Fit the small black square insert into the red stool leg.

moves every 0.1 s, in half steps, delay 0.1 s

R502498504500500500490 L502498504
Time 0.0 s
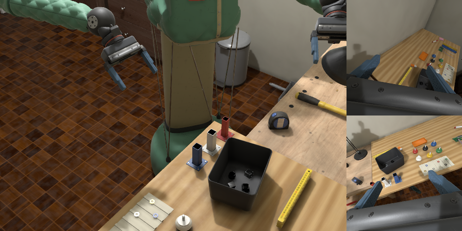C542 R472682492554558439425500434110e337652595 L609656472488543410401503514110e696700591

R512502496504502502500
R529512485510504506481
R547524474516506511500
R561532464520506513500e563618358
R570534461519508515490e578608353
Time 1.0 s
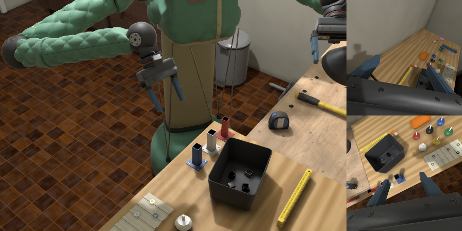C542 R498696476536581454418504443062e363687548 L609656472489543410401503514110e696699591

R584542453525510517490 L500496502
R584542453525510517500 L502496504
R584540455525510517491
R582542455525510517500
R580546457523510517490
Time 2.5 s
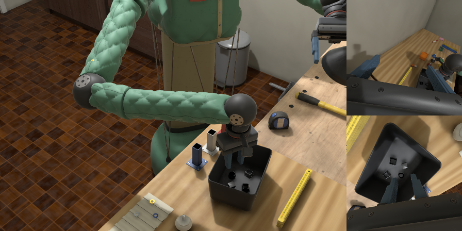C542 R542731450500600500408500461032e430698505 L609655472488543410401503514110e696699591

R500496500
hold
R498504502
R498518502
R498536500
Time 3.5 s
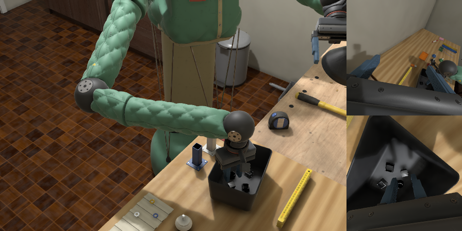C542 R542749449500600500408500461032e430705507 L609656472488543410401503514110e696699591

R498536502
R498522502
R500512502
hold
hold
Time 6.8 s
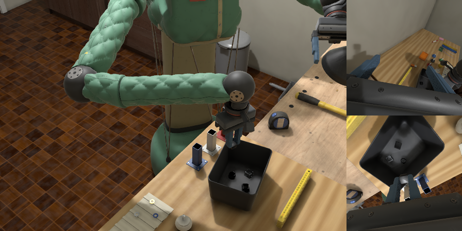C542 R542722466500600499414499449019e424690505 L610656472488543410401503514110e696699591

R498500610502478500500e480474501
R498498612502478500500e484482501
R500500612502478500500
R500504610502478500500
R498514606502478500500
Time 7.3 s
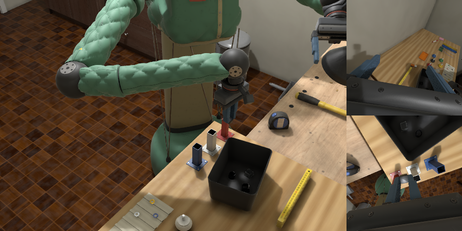C542 R542722494500600499426499433019e418687506 L609656472488543410401503514110e696699591

R497534586502478500500
R498548556502482500500
R499546530
R499532514
R498514504
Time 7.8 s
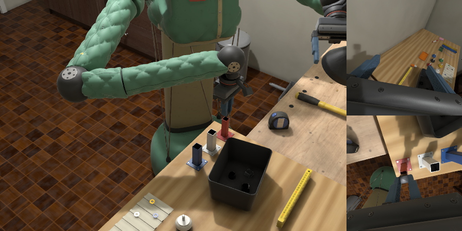C542 R542732510500600500436500423019e418693508 L609656472488543410401503514110e696699591

hold
hold
R498498502
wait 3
R498498502
hold
hold
R498500502498498500500
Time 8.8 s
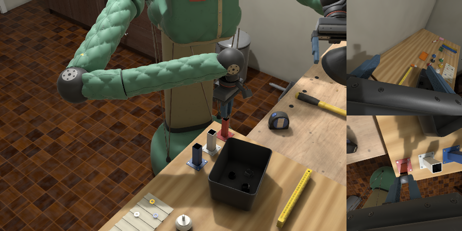C542 R542733510500600500436500423019e417694508 L609656472488543410401503514110e696699591

R498504502
R498506502500498500500
R498506502
R498506502
R498508502
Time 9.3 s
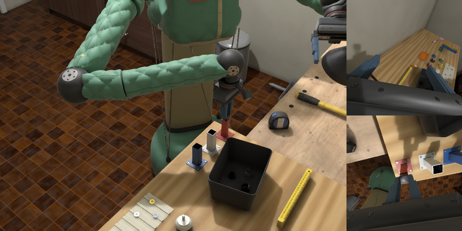C542 R542735510500600500437500422019e417695509 L609656472488543410401503514110e696699591

R498508502
R498508502
R498510502
R498512502
R498512502
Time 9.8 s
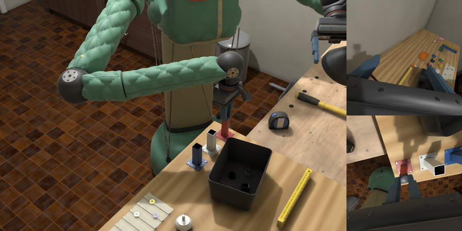C542 R542737510500600500437500422019e417695509 L609656472488543410401503514110e696699591

R498514502
R498516502
R498518502
R498514502
hold
hold
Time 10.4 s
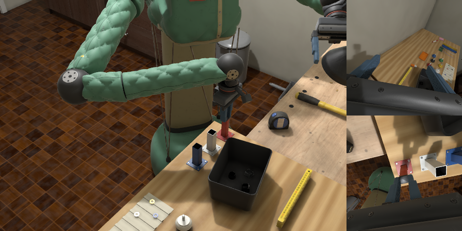C542 R542738510500600500437500422019e417696509 L609656472488543410401503514110e696699591

R498506502
R498500502
R498498502
R498496502
hold
hold
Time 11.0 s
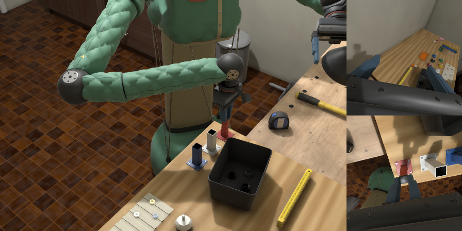C542 R542738510500600500437500422019e417696509 L609656472488543410401503514110e696700590

hold
R498496502500500498514
R498498502500500498520
R498498502500500500500
hold
hold
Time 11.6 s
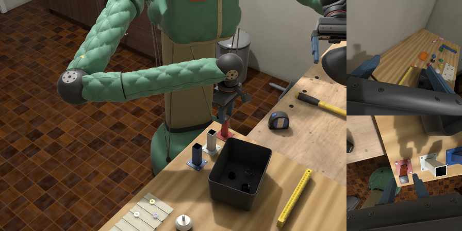C542 R542738510500600500437500422039e416696509 L609656472488543410401503514110e696699591

R500496502500500500511
R500482502
R498464502498500498515
R498444502492500496500
R498432502486500491515
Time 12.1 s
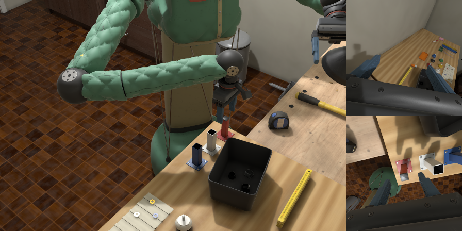C542 R542734510501600499437500422065e417695509 L609656472488543410401503514110e696699591

R496424506478500487500
R492424512475500483515e474466503
R489430518473500483500
R487436518473500483514
R489454516477500485500
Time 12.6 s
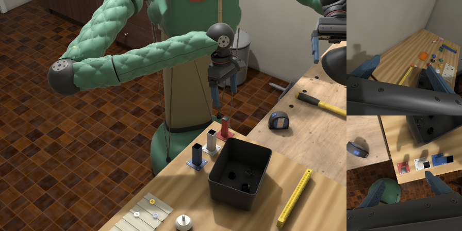C542 R540716512513597478436491423105e411686509 L609655472488543410401503514110e696699591

R492468512482500487500
R496484506490500494500
hold
R500498502
hold
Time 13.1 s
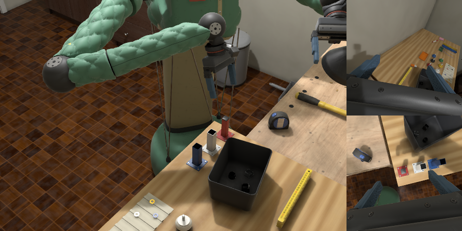C542 R539710513520593468436488425110e408684510 L609656472488543410401503514110e696699591

hold
hold
hold
hold
hold
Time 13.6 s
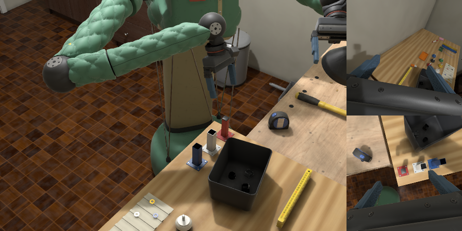C542 R539710514519593468436488425110e408684510 L609656472488543410401503514110e696699590

hold
hold
hold
hold
hold
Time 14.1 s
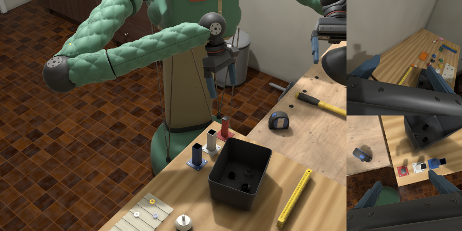C542 R539710514519593468436488425110e408684510 L609656472488543410401503514110e695699590

done
